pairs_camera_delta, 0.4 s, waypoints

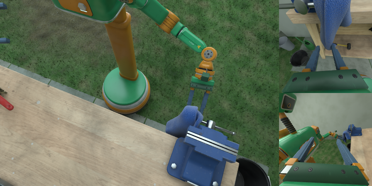R -367 -185 491, 100 -7 4, 7 100 2, 80. L 218 76 732, -17 96 24, -97 -21 14, 40. Camera 1545, -6 -38 -92

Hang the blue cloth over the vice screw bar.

R: position x=+0 y=+0 z=+0 rotation rx=-0.1 ry=+0.0 rz=+0.0 | L: position x=+10 y=-36 z=-10 rotation rx=+1.3 ry=+0.5 rz=+0.6 grip=+22
